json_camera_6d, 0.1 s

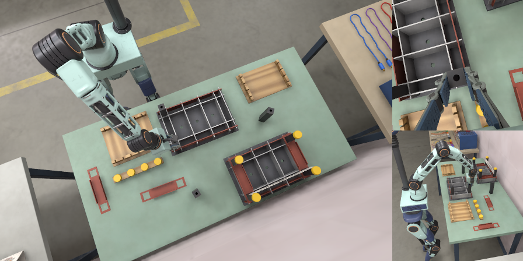R -99 55 1080, 34 7 94, 37 91 -20, 29. Base. Camera 2031, 2 -22 -98
{"arm": {"position": [-0.099, 0.055, 1.080], "rotation": [0.866, -0.414, -0.281, 0.370, 0.908, -0.198], "gripper": 0.029}, "base": [0.000, 0.000, 0.000]}

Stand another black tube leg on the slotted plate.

{"arm": {"position": [-0.099, 0.054, 1.081], "rotation": [0.866, -0.414, -0.281, 0.370, 0.908, -0.198], "gripper": 0.046}, "base": [0.000, 0.000, 0.000]}
